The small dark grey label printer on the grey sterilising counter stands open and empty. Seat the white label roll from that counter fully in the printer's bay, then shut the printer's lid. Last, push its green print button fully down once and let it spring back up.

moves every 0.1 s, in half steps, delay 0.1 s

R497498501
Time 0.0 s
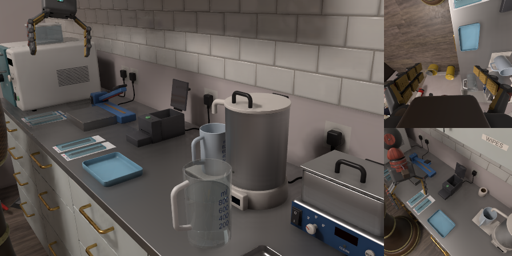C520 R406538520504590457588517544132e318415560

R497500501
R498508499e503512499
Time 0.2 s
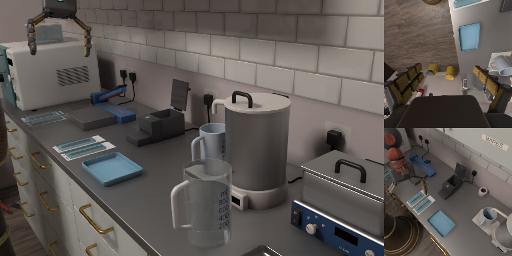C520 R406538520504590457588517544132e318415560

R497518498e503522499
R496530499e503534499
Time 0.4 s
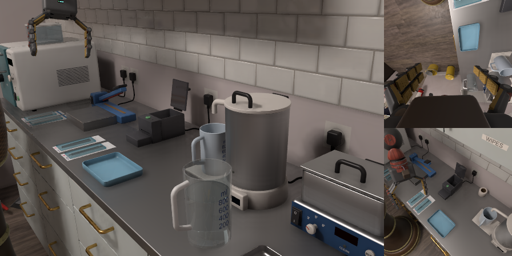C520 R406539520504590457588517544132e318416560

R497536501e503540499
R497546501e506546499
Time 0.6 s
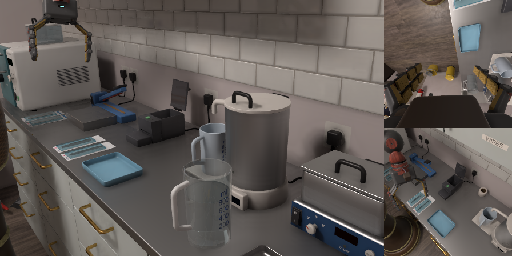C520 R406543520504590457588517544132e318419560

R498550499e508548498
R498548499e508548498
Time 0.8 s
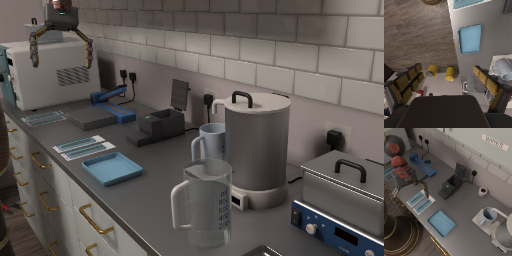C520 R406548520504590457588517544132e318424560

R498544499e503546499
R496540499e500546500
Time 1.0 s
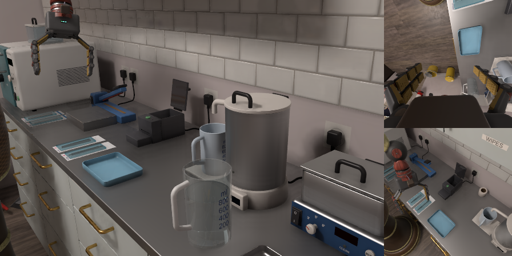C520 R406553520504590457588517544132e319428560

R496540499e503546499
R496540499e503544499
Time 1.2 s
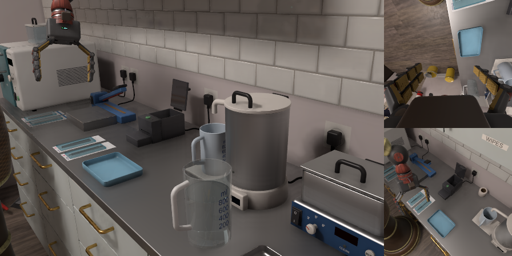C520 R406558520504590457588517544132e319433560

R498540499e506544499
R498540499e503544499
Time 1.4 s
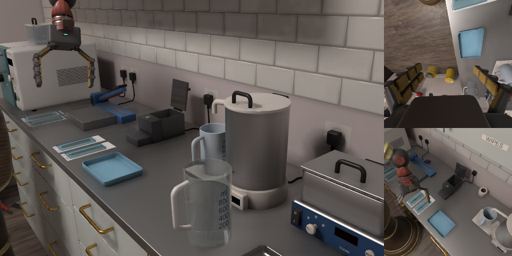C520 R406562520504590457588517544132e319437560

R498538499e503544499
R497540501e503544499
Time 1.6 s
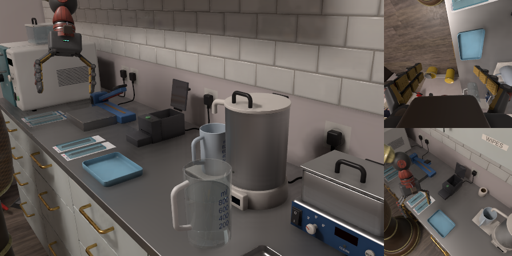C520 R406567520504590457588517544132e319442560

R497538501e503542499
R497538501e503542499
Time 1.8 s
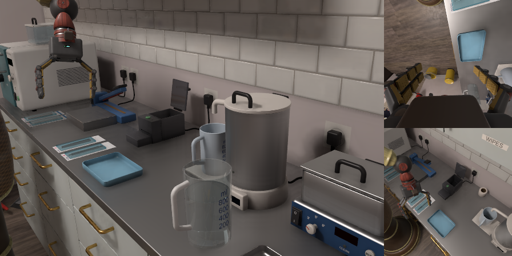C520 R406571520504590457588517544132e319446560

R498536499e503542499
R498538499e503542499
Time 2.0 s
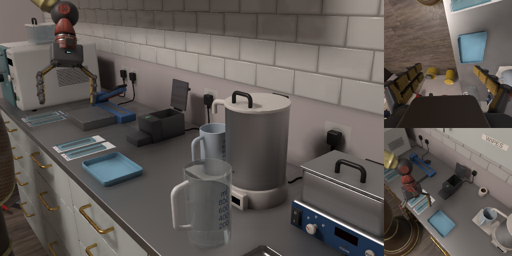C520 R406575520504590457588517544132e319450560

R498536499e503542499
R497536501e503542499
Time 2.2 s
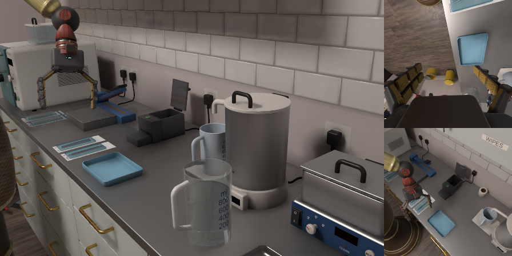C520 R406579520504590457588517544132e319455560

R497536501e503542499
R497538501e503542499
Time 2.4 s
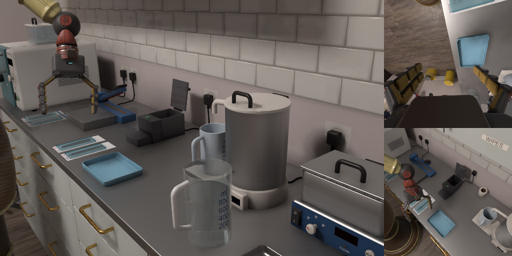C520 R406583520504590457588517544132e319459560

R498538499e503542499
R498540499e506542499
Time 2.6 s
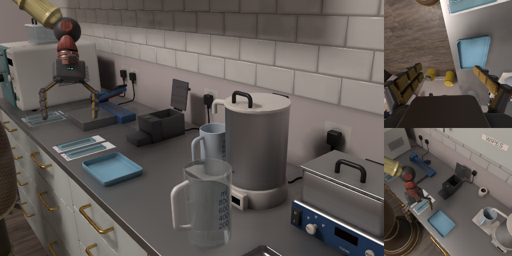C520 R406587520504590457588517544132e319463560

R498536499e503540499
R497532501e500538500
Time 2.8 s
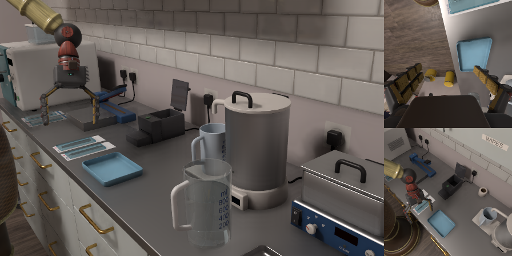C520 R406592520504590457588517544132e319467560

R497524501e497536501
R497516501e497528501
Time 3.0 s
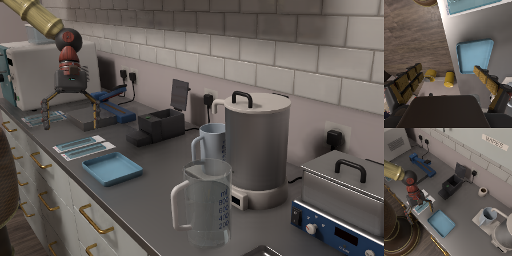C520 R406595520504590457588517544132e319471560

hold
hold
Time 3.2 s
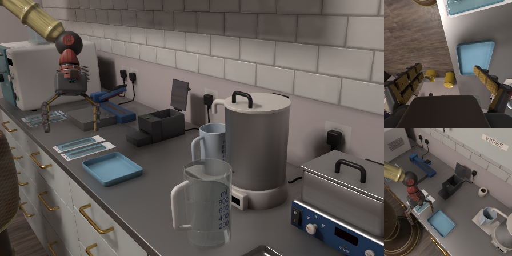C520 R406597520504590457588517544132e318474560

hold
hold
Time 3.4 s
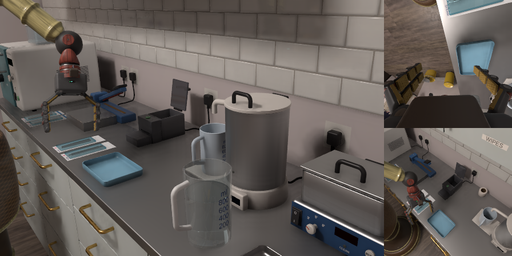C520 R406596520504590457588517544132e318474560

hold
hold
R506498502503502499460
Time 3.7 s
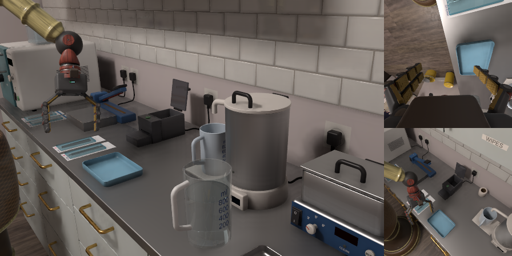C520 R406596520504590457588517544132e318474560

R520498506507506497460
R540498513513514495460
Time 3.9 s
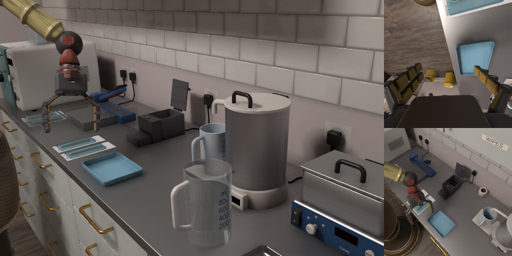C520 R406596520504590457588517544132e318474560

R557498520517520493500
R572496526523524492500
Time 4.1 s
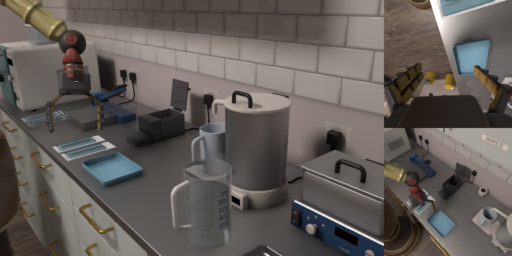C520 R410597521503592461590514540132e321475560

R578496528524524490461
R583494528527526489500
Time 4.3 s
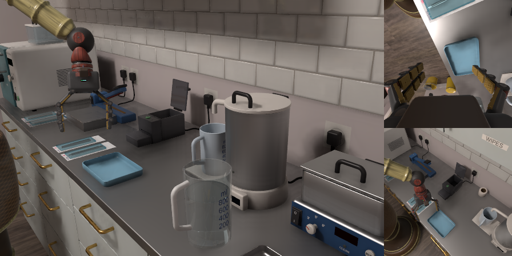C520 R417596524502594467594509533123e327477559

R582494530528526488500
R583494528528526488500
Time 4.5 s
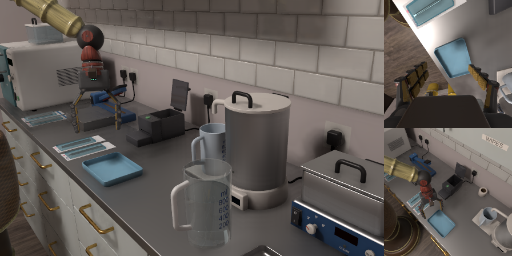C520 R426596527503597475597504525106e333479557

R580496529526526487500
R583494528526528487500
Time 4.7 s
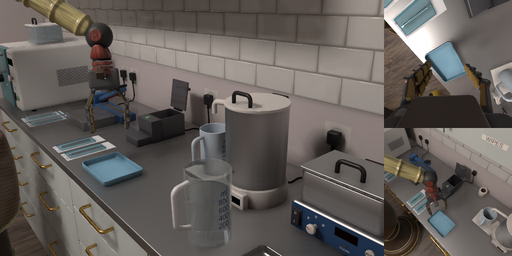C520 R434596530504599484599498515090e338481556

R582494530527528489500
R584494529527526489500
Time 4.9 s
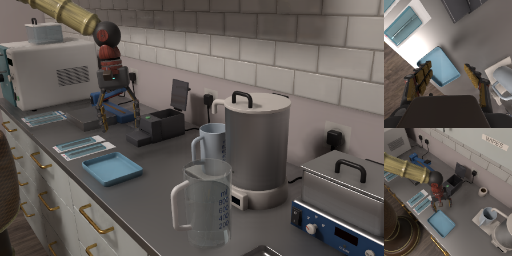C520 R443596533507599492600493505090e343484554

R584494529526526487500
R583494528526526487500
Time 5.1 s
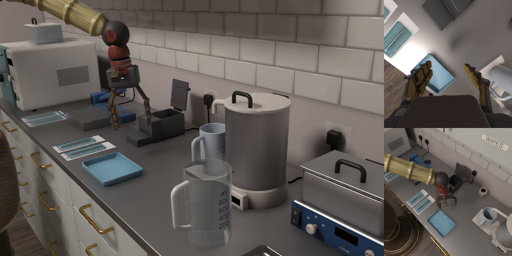C520 R452596536510600501599491495090e349488553

R582494530528528488500
R583494528528528488500
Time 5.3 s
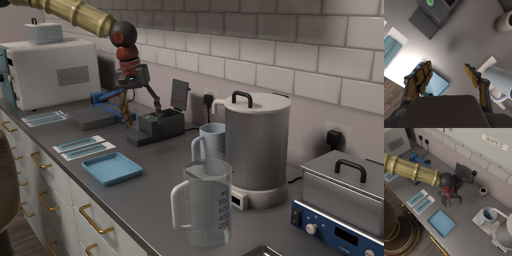C520 R460595539514599509598488485090e353491551

R583494528526528487500
R583494528525526488500
